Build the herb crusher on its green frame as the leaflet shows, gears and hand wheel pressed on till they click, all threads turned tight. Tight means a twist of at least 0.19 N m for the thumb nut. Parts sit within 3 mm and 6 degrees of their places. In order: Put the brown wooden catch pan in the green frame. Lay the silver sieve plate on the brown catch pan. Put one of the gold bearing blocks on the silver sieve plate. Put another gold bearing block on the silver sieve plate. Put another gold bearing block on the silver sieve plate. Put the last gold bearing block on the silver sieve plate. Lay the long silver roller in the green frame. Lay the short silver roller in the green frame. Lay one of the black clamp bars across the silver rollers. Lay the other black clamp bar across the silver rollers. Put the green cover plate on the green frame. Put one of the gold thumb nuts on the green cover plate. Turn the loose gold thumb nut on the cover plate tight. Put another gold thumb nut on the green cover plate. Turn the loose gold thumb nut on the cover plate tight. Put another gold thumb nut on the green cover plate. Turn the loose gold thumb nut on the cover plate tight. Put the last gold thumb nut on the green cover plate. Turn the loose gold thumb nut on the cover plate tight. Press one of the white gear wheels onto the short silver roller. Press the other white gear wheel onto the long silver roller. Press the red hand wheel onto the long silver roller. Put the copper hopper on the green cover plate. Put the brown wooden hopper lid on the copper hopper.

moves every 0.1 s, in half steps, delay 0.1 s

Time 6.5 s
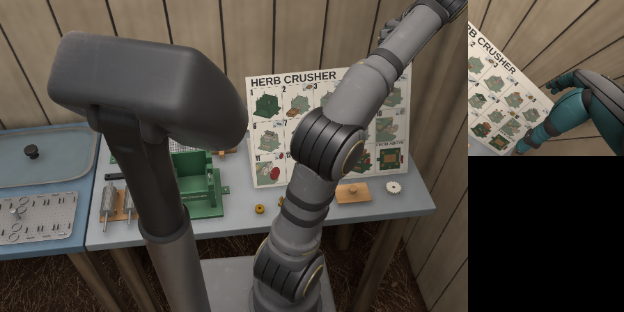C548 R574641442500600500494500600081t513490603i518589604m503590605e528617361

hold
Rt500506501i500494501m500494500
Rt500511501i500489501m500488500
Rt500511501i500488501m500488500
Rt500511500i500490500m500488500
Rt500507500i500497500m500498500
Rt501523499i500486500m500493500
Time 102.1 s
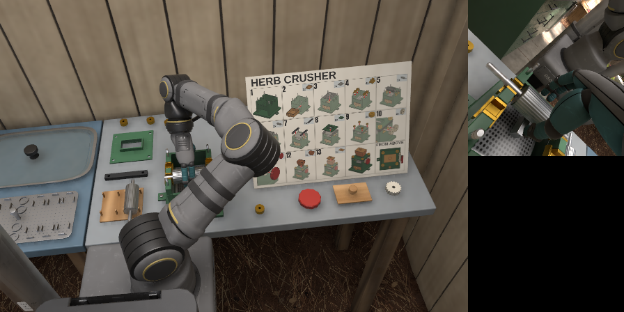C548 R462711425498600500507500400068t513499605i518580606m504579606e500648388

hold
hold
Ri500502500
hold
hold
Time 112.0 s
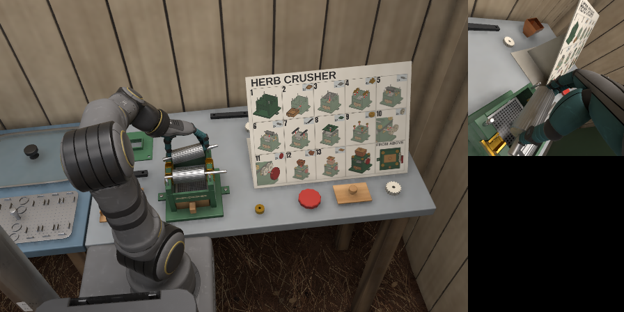C548 R460700435501600499598499521075t514498604i517585605m503584605e448615360

hold
hold
hold
hold
R501506502500502500500
R500516500t502534498
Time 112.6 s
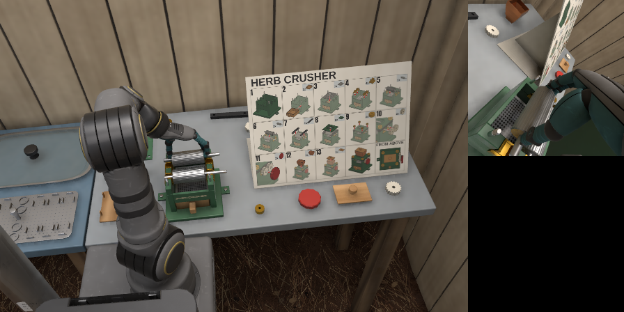C548 R460702435501600499600500510075t512498604i518585605m504585605e450615365

R500522500
R500524500
R501520502
R501518502
R501512502
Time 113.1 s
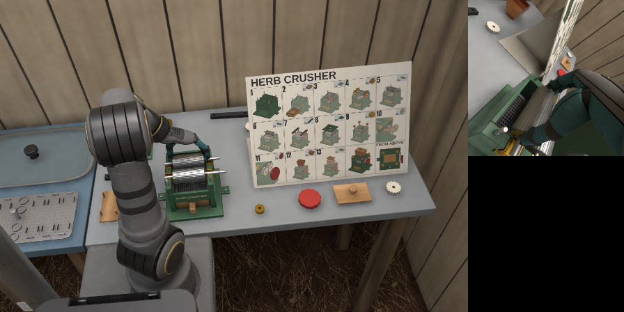C548 R460707435501600499600499509075t512498604i518585605m504585605e452615368

R502506499
R502502499t503534498m501488500
hold
hold
hold
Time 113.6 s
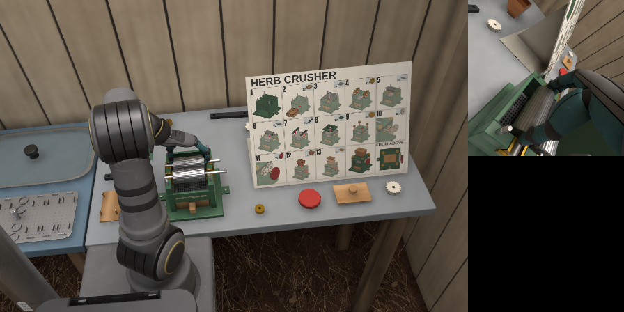C548 R460708435501600499600499509075t513498604i518585605m504585605e452616369

hold
R501500502t501517501i499489502m500494500
Rt499500500i500499500m500499500
Rt500499500i500501500m500501500
Rt500499500i500501500m500502500
Rt500499500i500502499m500503500
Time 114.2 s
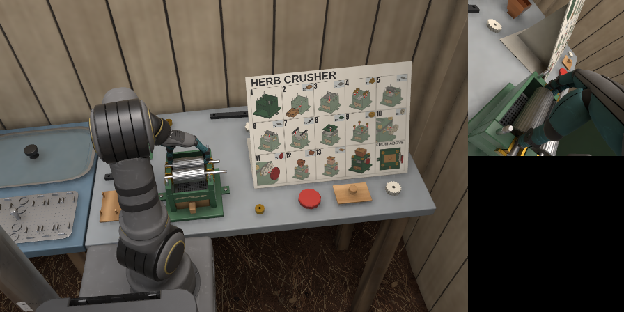C548 R460708435501600499600499509079t513495604i518586605m503586605e452616369

Rt500499500i500502499m500503500
Rt500495499i500503499m500503500
hold
Ri500501500
hold
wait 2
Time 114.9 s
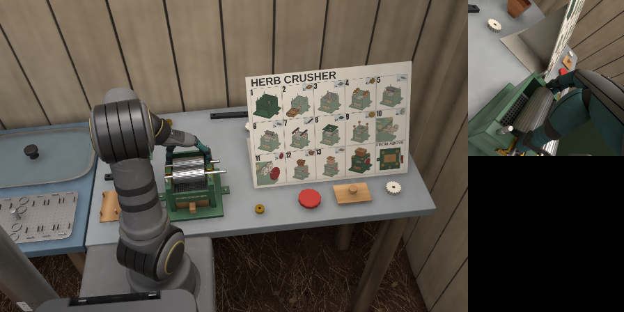C548 R460708435501600499600499509081t513489603i518589604m503589605e452616369

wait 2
R502486499
R502460499
R502446499
R501450502
R501470504
R501486504
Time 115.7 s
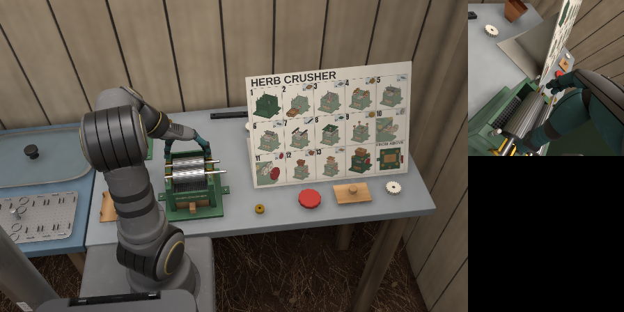C548 R460701435501600499600499509081t513489603i518589604m503589605e450615364

hold
hold
hold
R516480545499472498500t500510501i500492501m500495500
R530464591497442497500t500516501i500486501m500490500
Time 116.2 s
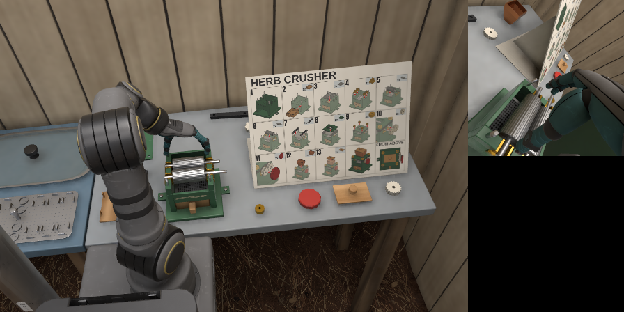C548 R460699436501600499599499511081t513491603i518588605m503589605e450615364

R545470635494414494500t500516501i500486501m500488500
R553492653495400489500t500514500i500488500m500488500
R555518661497394489500t500513500i500488500m500488500
R553534662498394488500t500513500i500489500m500488500
R552546658500394487500t500505500i500489500m500488500
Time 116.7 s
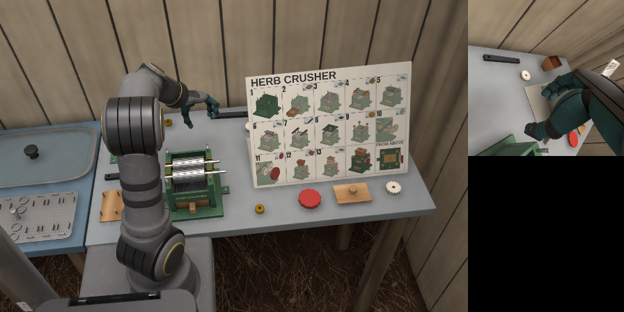C548 R470698465508600497571496570043t513513604i518567605m503570605e458618376

R551558654503396489500t500503500i500495500m500489500
R551570650503400489500t500502500i500496500m500495500e600578595
R549580642505406490500m500496500e612600594
R542588617506424492500t500499500m500499500e602608580
R534586586507444494500t500506499i500494499m500496499
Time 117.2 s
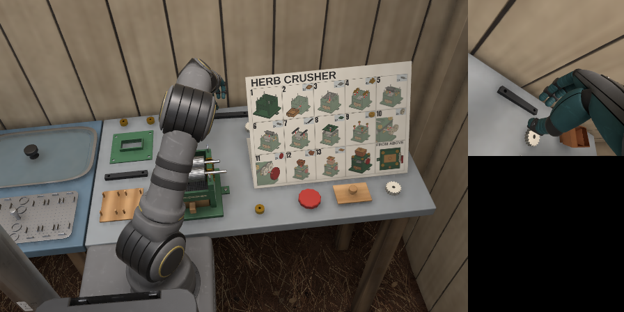C548 R480712495515599505511494599030t513517604i518560605m503560605e478634396

R521562548505466496500t500501500i500499500m500499500
R511534524t500507499i500496499m500498499
Rt500499500i500503500m500501500
hold
Rt500498501
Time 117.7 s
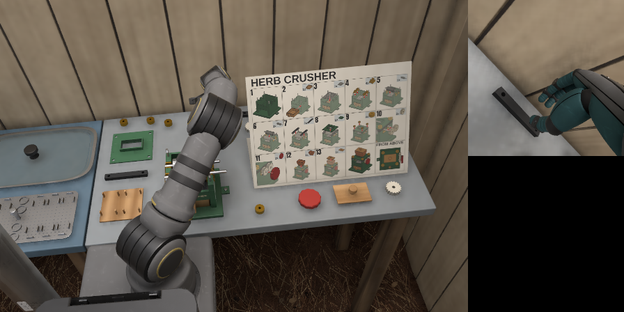C548 R483720502515598509496491600027t513520604i518559605m503559605e484643400

hold
R499514504
R502540512
R503562518500498500500
R507570517
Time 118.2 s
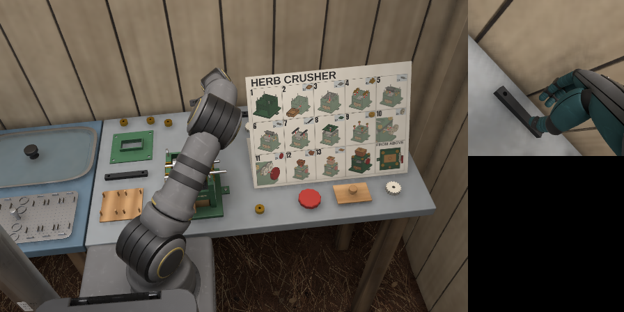C548 R483725503515598509496491600028t513519605i518560605m503559605e483645403

R508562512
R508548506
R505530503
R502516501
hold
